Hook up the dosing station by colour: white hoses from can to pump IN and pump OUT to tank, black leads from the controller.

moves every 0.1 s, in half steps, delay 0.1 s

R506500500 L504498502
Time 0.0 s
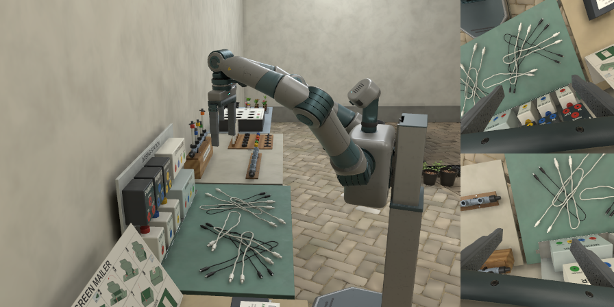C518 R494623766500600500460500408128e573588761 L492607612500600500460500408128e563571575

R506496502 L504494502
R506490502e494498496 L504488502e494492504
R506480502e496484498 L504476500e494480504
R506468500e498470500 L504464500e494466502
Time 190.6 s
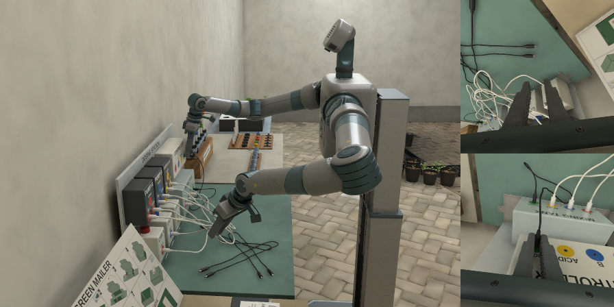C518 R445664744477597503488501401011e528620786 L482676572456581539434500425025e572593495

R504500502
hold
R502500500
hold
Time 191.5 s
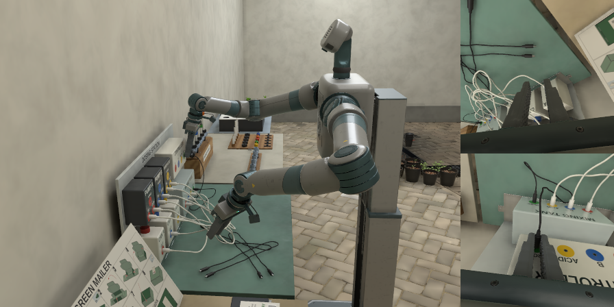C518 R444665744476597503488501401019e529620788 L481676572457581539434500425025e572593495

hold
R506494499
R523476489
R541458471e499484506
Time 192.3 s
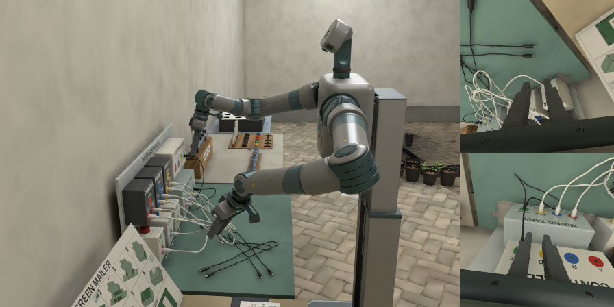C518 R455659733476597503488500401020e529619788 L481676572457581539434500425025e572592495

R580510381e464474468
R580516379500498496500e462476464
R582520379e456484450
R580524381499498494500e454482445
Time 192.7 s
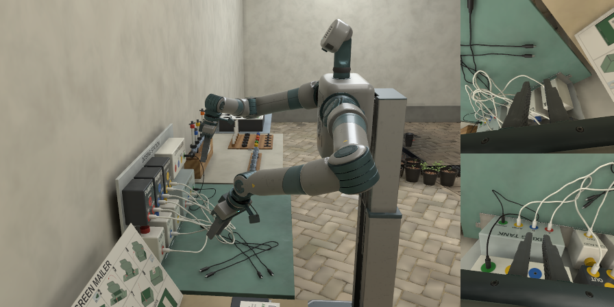C518 R467661712477597503489501401020e524616783 L481676572457581539434500425025e572592495

R580532383497496494500e455490436
R578538385497496492500e458508428
R578548385497496492500e461524420
R576552387499496492500e459514416
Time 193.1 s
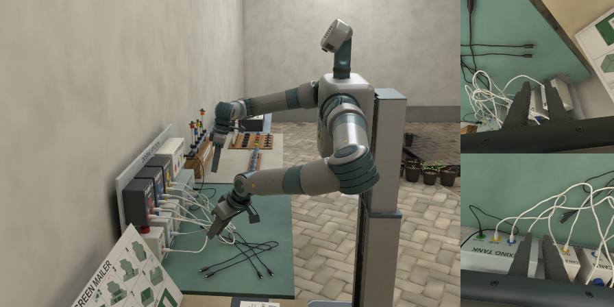C518 R480666692480598502491501400020e517614773 L481676572457581539434500425025e572592495

R575558389499494492500e462518412
R573562392499494492500e470530409
R571570396499494490500e480548406
R571574398497494490500
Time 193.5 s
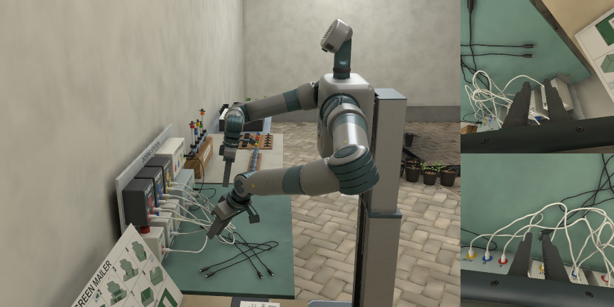C518 R492677674484599502494501400020e510618759 L481676572457581539434500425025e572593495

R570578400497494490500
R570580400499494490500
R568580400499494490500
R568580400499494490500
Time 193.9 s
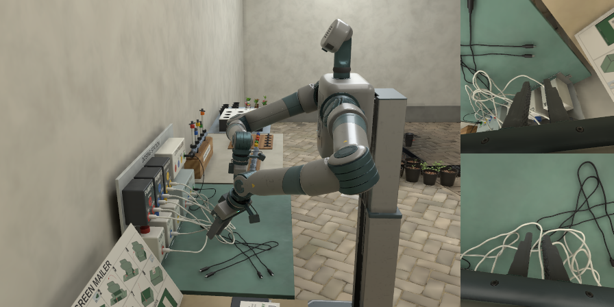C518 R503690656490600501497501400020e509628743 L481676572457581539434500425025e572593495

R568582400499494490500
R566582404499494490500e520554405
R558578419499494492500
R544570439
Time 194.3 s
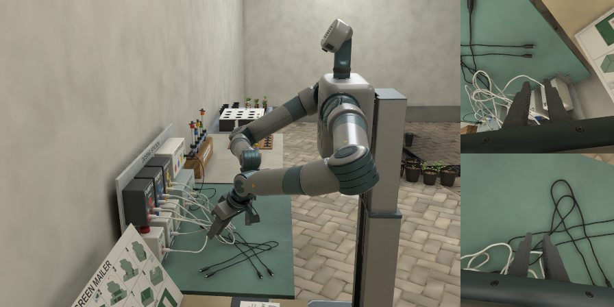C518 R514704640496600501501501400020e511639726 L481676572457581539434500425025e572593495

R526548465498496498500
R514524484
hold
hold
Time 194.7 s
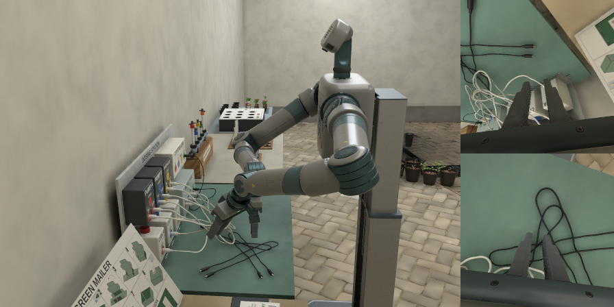C518 R518712633498600501503501400020e514644718 L481676572457581539434500425025e572593495

hold
hold
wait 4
R502504502500500500490
R502510504
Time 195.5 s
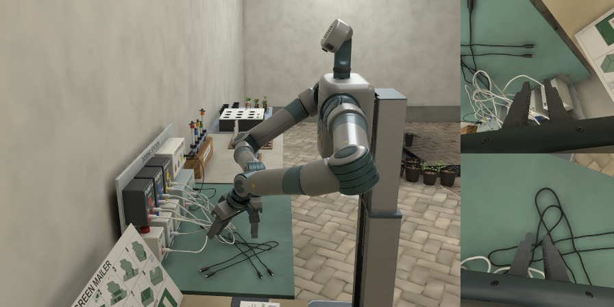C518 R518712633498600500503500400020e515644718 L481676572457581539434500425025e572593495

R502518504500498500500
R502524504500496500500
R502528504
R502530504500496500500
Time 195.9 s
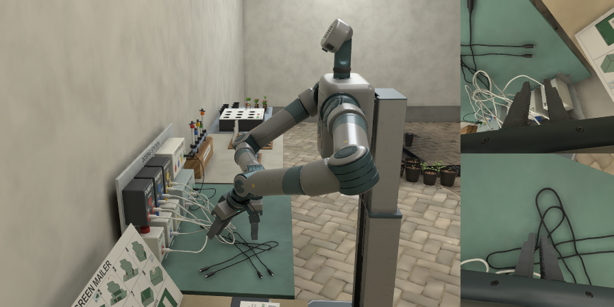C518 R518715634498600501504501400010e515645718 L481676572457581539434500425025e572593495

R502532504
R500532504
R500528502
R502520502
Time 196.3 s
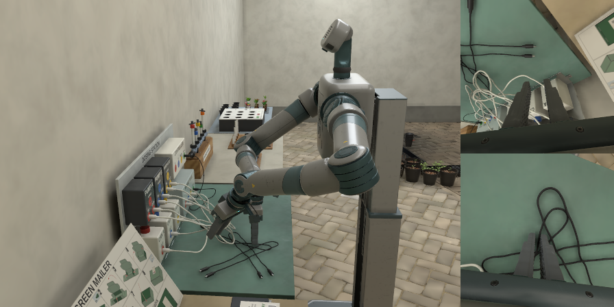C518 R518721634498600501506501400010e517648718 L481676572457581539434500425025e572593495

hold
R502506502
R502506502500500500490
hold
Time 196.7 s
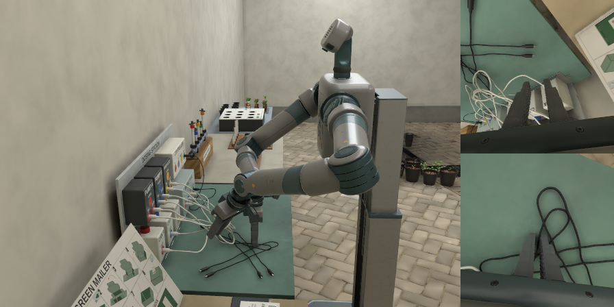C518 R518722634498600500506500400010e517649718 L481676572457581539434500425025e572593495

hold
hold
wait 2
R513494529
R526484556e495494551
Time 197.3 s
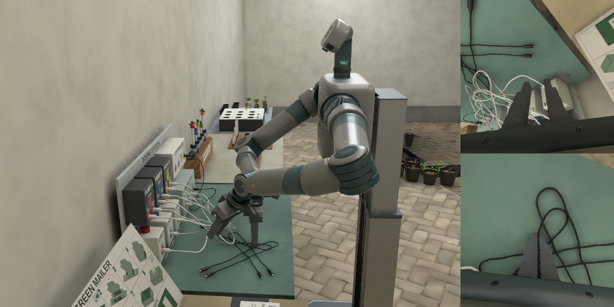C518 R518722634499600500506500400002e518649718 L481676572457581539434500425025e572593495

R539482586500498500500e498494579
R545484602e504494594
R550492611500498500500
R550496613500498500500
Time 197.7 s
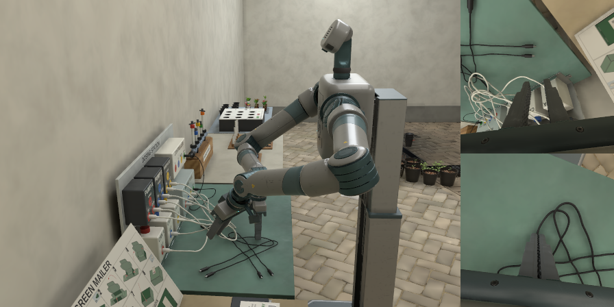C518 R523720645498600500506500400002e518648730 L481676572457581539434500425025e572593495

R549498615502498498500
R545498616502496498500
R541498618e530484609
R541498618502496498500e532478609
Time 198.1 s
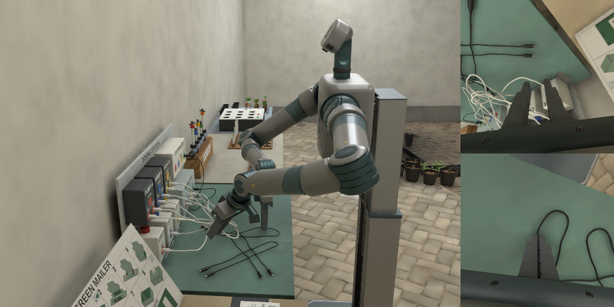C518 R531720664498600500508500400002e522648748 L481676572457581539434500425025e572593495

R539498621504498496500e534472607
R541496620505498489500
R541496622506498485500
R539494621506498481500
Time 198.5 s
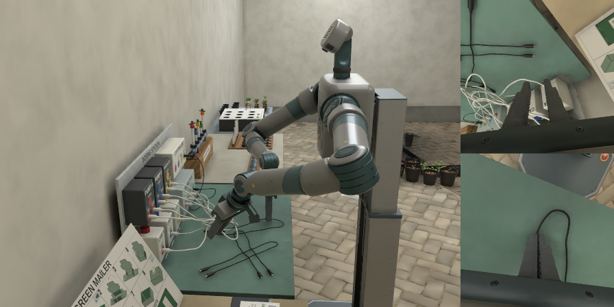C518 R537720684500600501509501400002e528644767 L481676572457581539434500425025e572593495

R537494621504498479500
R537494621502498478500e555444605
R535496621498498482500
R533496619495498487500
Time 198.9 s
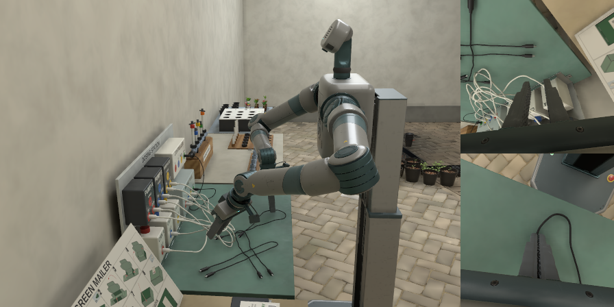C518 R543719704511599503511502401002e537637785 L481676572457581539434500425025e572593495

R533498617491498491500
R531498617489498495500
R531498617488498499500
R531498617488498501500e620428590
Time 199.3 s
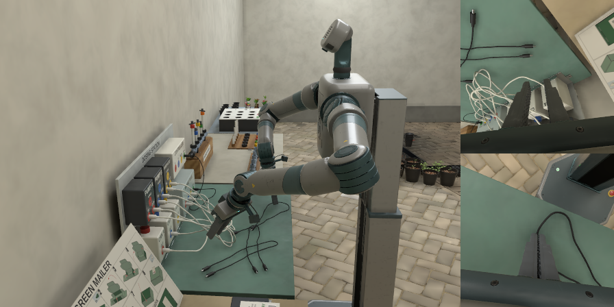C518 R549719724518598499512497401002e552627804 L481676572457581539434500425025e572593495

R529498618488498503500e623426579
R529498618490498505500e622426567
R529500618490498505500e623428557
R528500616490498505500
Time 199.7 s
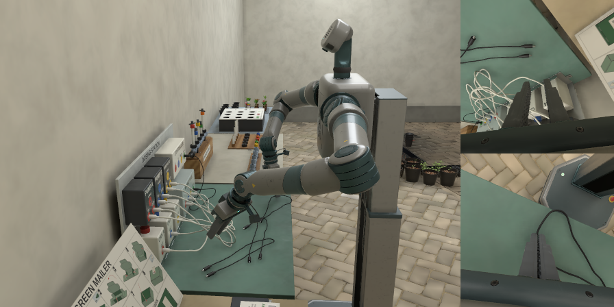C518 R553719743517598492514490401002e573615818 L481676572457581539434500425025e572593495

R527506604492498505500
R524510588495500507522
R516510559496500504500
hold
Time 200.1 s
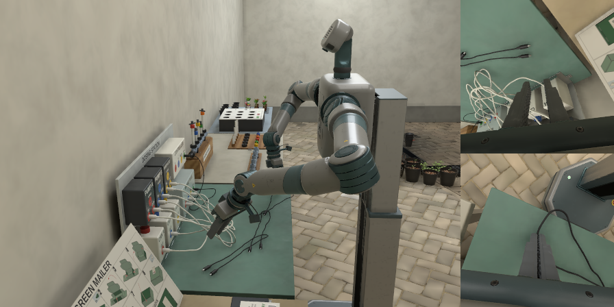C518 R558720761514598488515485402014e591605824 L481676572457581539434500425025e572593495

hold
R500496502
R502474500
R502448500
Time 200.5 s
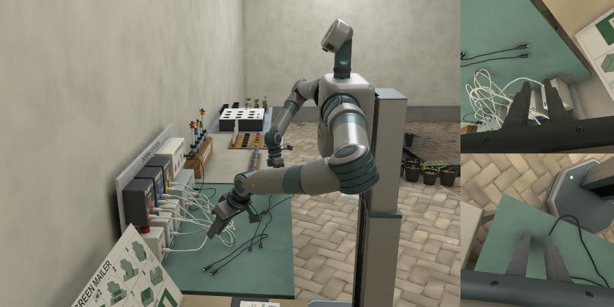C518 R558720765513598487515485402024e595603825 L481676572457581539434500425025e572593495

R502432500
R502432500
R502452498
R502474498
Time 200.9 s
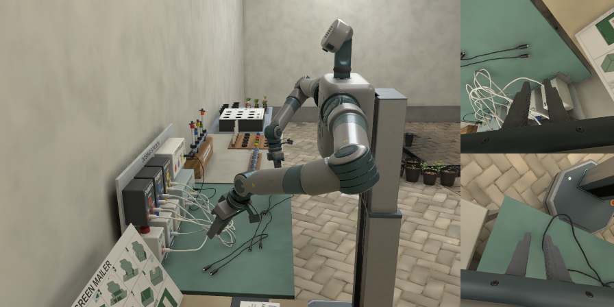C518 R558711765513598487515485402024e599599826 L481676572457581539434500425025e572593495

hold
hold
hold
hold
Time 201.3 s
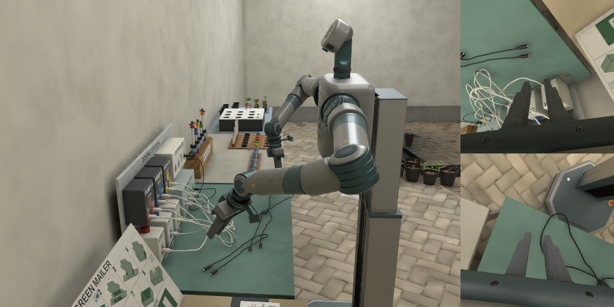C518 R558708764513598487515485402024e600598826 L481676572457581539434500425025e572593495

hold
hold
R502500500
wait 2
R491500473498488504497
R478498444497474506497
R465498413497460510500
R457498396495452511500e391546478
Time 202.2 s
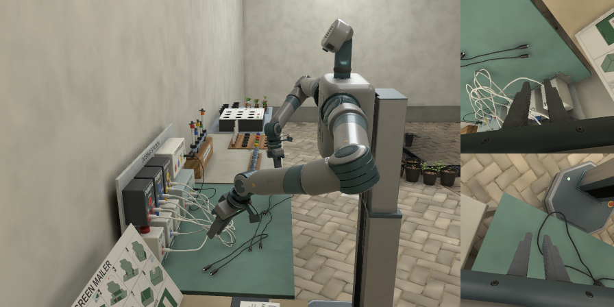C518 R557708761512598487521485403021e597600826 L481676572457581539434500425025e572593495

R452498387493446513500e378550467
R451498383491444513500e375548461
R453498380491444513500e374548453
R453496380489446511500
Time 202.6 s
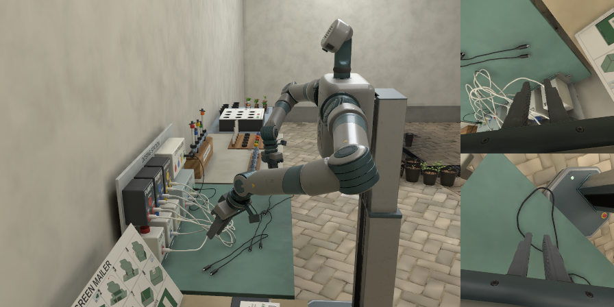C518 R549708743509599487549484414021e578608821 L481676572457581539434500425025e572593495

R453496380489446511500
R453498380487446509500
R453498378487444509500
R455500382487446507500e387526420
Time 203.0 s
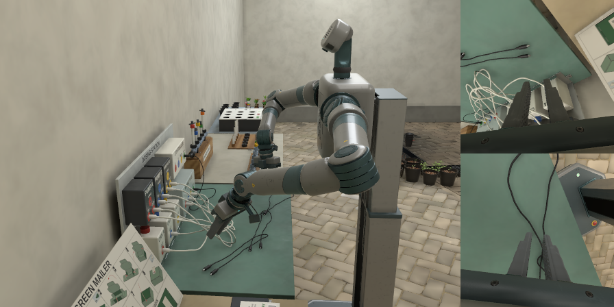C518 R541708723508598484574483435021e558616811 L481676572457581539434500425025e572593495

R463508399489454507500
R476518424490466505500
R489516455494480503500
hold
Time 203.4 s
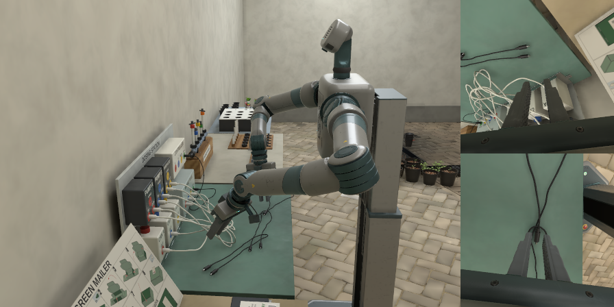C518 R534709705510598480590483459021e542620799 L481676572457581539434500425025e572593495

hold
R502500500
hold
hold
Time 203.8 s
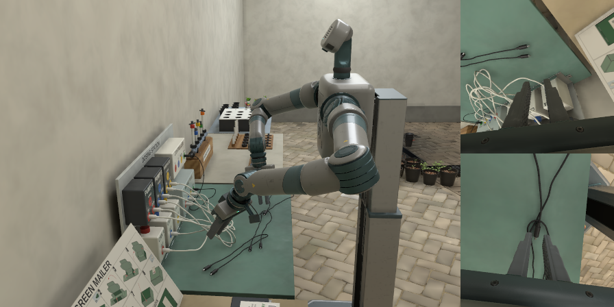C518 R533710702510597479591483463021e540621797 L481676572457581539434500425025e572593495

R502506502503500506497
R504514502505500512500
R508522499508502515500
R508526497510502519500
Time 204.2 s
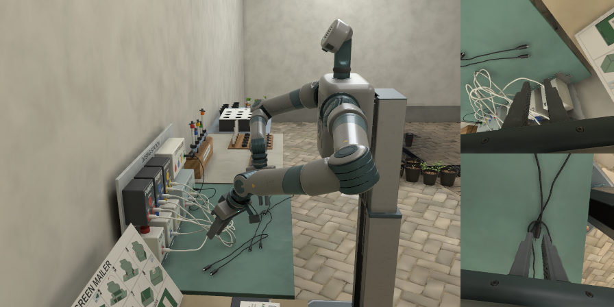C518 R533712702507598481592487463018e540623797 L481676572457581539434500425025e572593495

R508528499510502519500
R506530499510502517500
R506530499
R504530500
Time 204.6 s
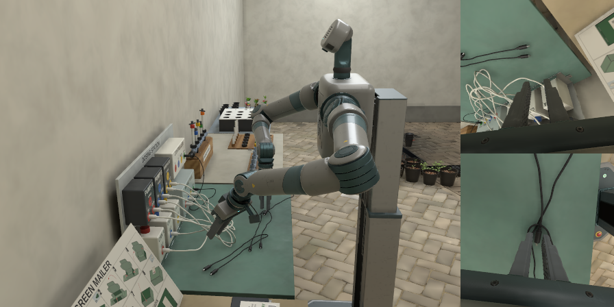C518 R534717702497599487592498461018e540629794 L481676572457581539434500425025e572593495

R502526502
R502520502
R502512502
hold
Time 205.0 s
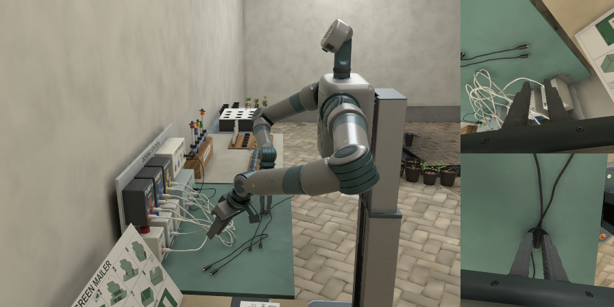C518 R534721702495599487592499461018e540632792 L481676572457581539434500425025e572593495

hold
R502502502500500500491
R502502502500500500491
R502502502500500500491
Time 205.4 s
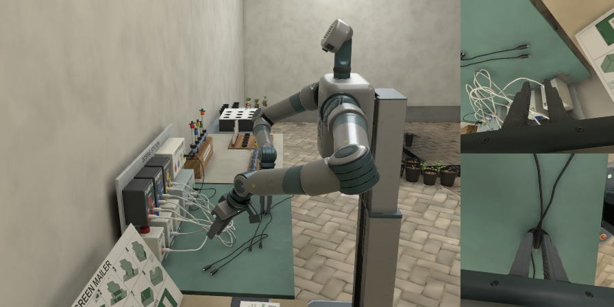C518 R534721702495599488592500461011e540632792 L481676572457581539434500425025e572593495

R502502502500500500494
R502502502500500500494
R502502502500500500494
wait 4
R498472502500502500500e490482503
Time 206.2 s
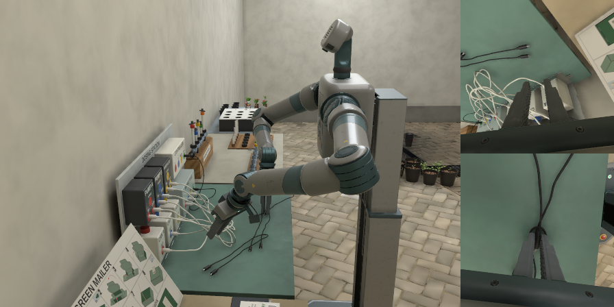C518 R534721702495599488592500461011e540632792 L481676572457581539434500425025e572593495

R492440503500506500500e485464508
R469412509498516502500e484444516
R444402518498526502500
R420406527498536502500
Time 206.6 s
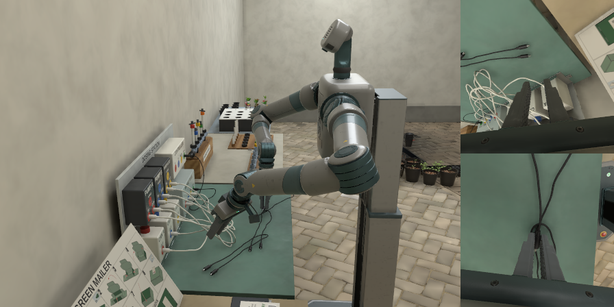C518 R533714702494599488591500458011e539628793 L481676572457581539434500425025e572593495

R405410532498544500500
R397416535498548502500
R393420536496548502500
R393422536496548504500
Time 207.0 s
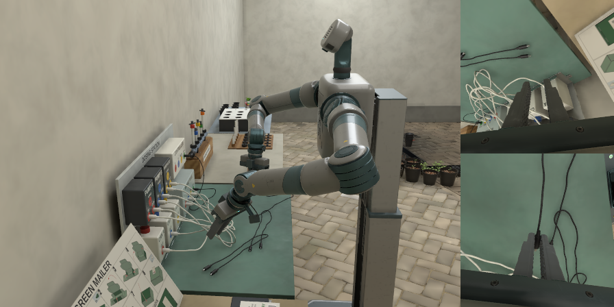C518 R518699707491599488579500438011e538617797 L481676572457581539434500425025e572593495

R393422536498550504500e489446507
R393420536498550504500
R393420536498550504500
R393420536498550504500
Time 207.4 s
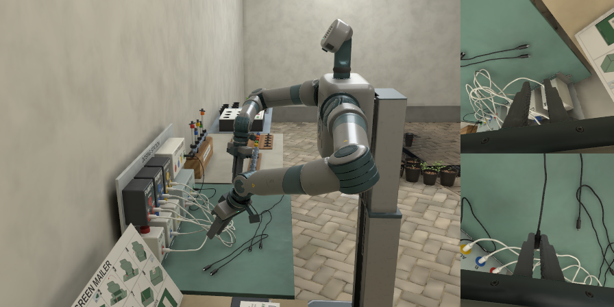C518 R499686713486599490558500418011e536608799 L481676572457581539434500425025e572592495

R393422536498548504500
R393422538498548504500
R393420538498550504500e472458481
R395420537500550504500e467456475
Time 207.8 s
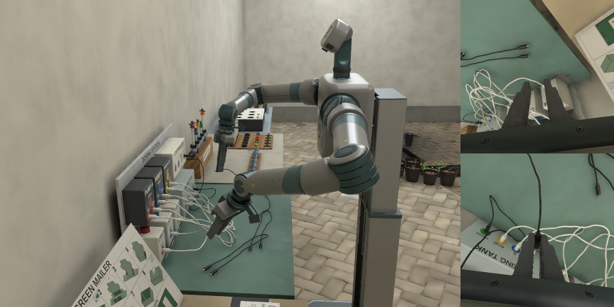C518 R481673719482598494532500405011e533601798 L481676572457581539434500425025e572592495

R395422537500550504500e465460470
R395430537500548504500e462464464
R399444535500544504500e464474464
R417482529500534504500e468492465
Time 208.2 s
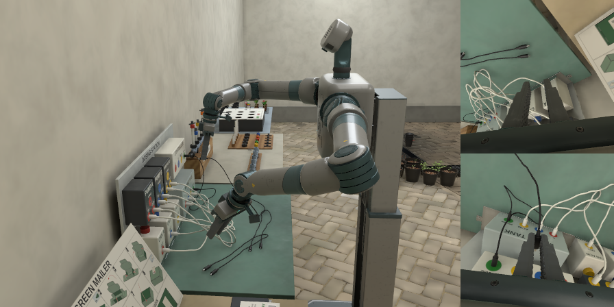C518 R463660725480598499504500400011e528594793 L481676572457581539434500425025e572592495

R438518519500520504500e475510471
R457542513500510504500
R471550509
R485536506
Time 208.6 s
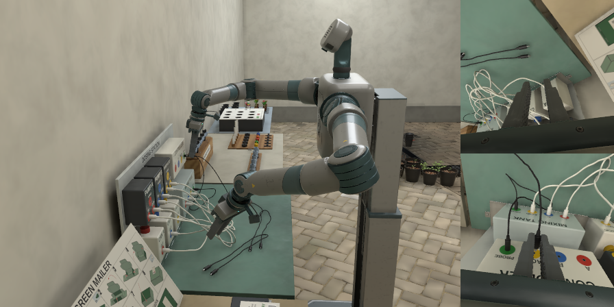C518 R450660728479598503489500401011e524594789 L481676572457581539434500425025e572592495

R494520503
hold
hold
hold
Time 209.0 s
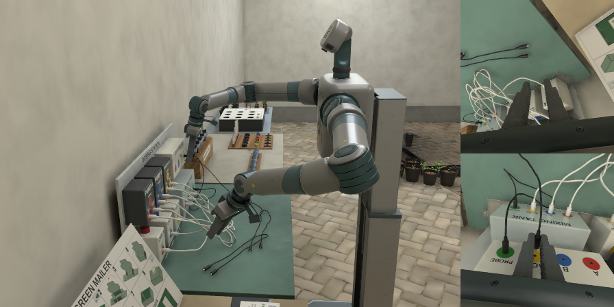C518 R448665729478598503488500401011e523597788 L481676572457581539434500425025e572592495

hold
hold
R502498504
hold
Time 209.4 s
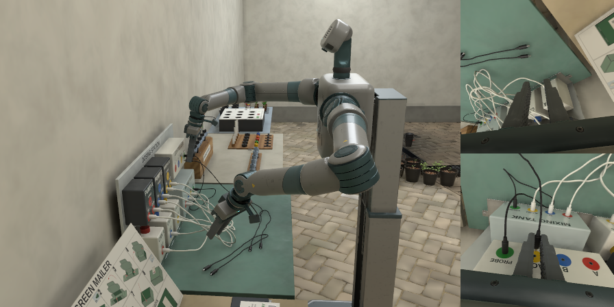C518 R448665729478597503488500401011e523597788 L481676572457581539434500425025e572592495

hold
R496496504
R488496505
R484496504
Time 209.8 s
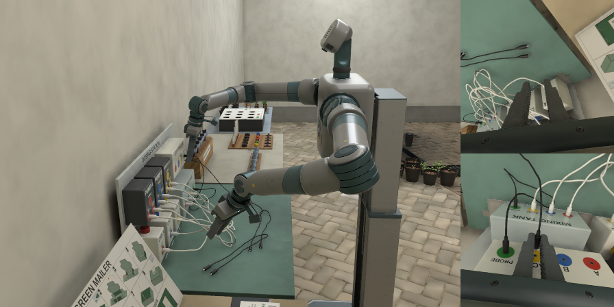C518 R448665729478598503488500401011e523597788 L481676572457581539434500425025e572592495

R484498504
R486498503
R487498505
R479498506500500504500
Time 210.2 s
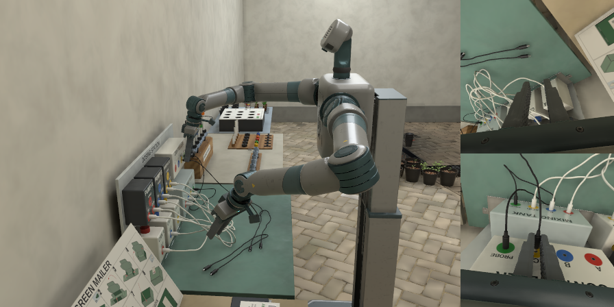C518 R445665729478598502488500401011e522597786 L481676572457581539434500425025e572592495

R469500507503500506500
R463500508503500508500
R459500510
R459500510501502510500
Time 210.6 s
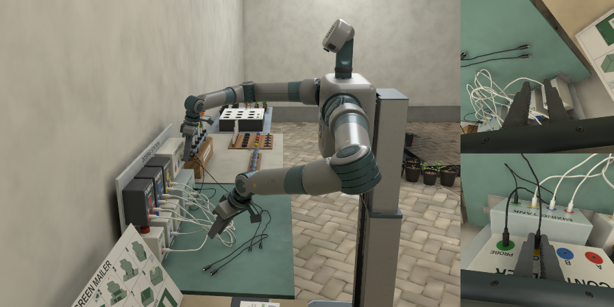C518 R444665729479598503489501401011e521597784 L482676572456581539434500425025e572593495

R467500510
R481500508499502508500
R493500507499502506500
R499502506
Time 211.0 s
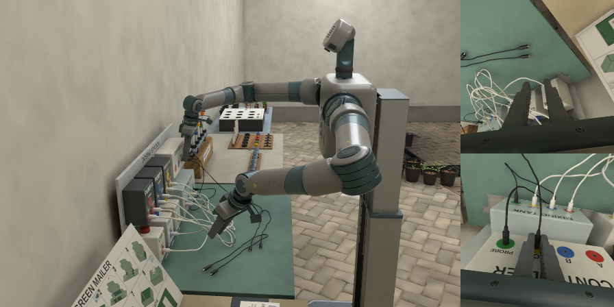C518 R443665729480598503489501401011e520597783 L482676572456581539434500425025e572593495

R502502504
hold
R500500504500500504500
hold
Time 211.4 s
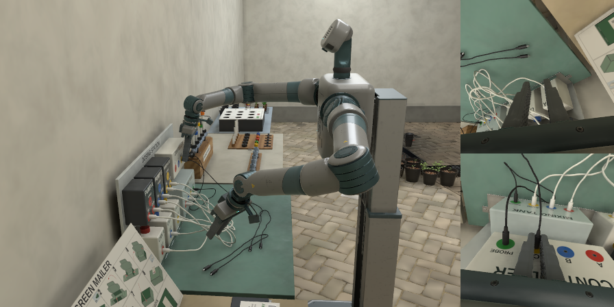C518 R443665729479598503488500401011e521597785 L481676572457581539434500425025e572593495

hold
hold
R502498502500500500500
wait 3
R504498502500500500511
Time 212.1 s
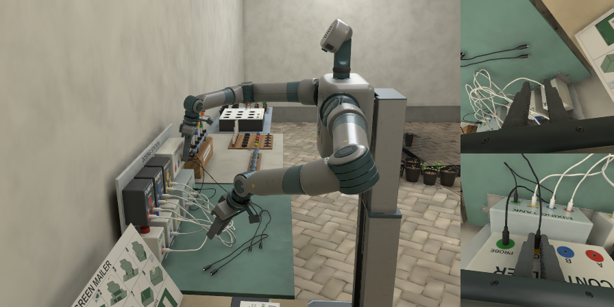C518 R443665729479598503488500401011e521597785 L481676572457581539434500425025e572592495

hold
hold
hold
R510492501500500502500
